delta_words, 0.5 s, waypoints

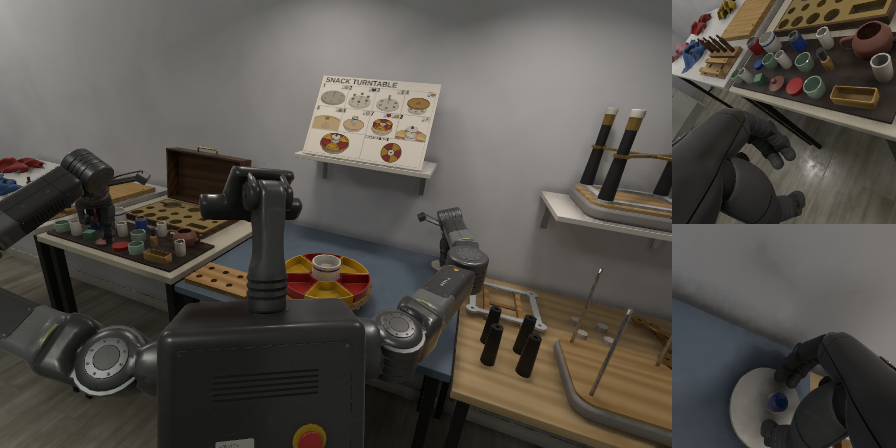R 447 563 1145, 0 100 0, 59 0 81, 40, tips 15 19 124, 24 74 125, 6 75 125, -10 41 66, -21 40 59. L -547 400 815, 0 100 0, 55 0 -83, 30, tips 15 -24 124, 24 -69 125, 6 -69 125, -10 -40 66, -21 -39 59. Base. Camera 594, 3 37 93, 100 -8 0

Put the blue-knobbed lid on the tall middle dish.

R down 1 tipaway 0 close 12t500505500i500492500m500492500r500500500l500500500 L right 0 open 1t500500500i500500500m500500500r500500500l500500500 B500500500
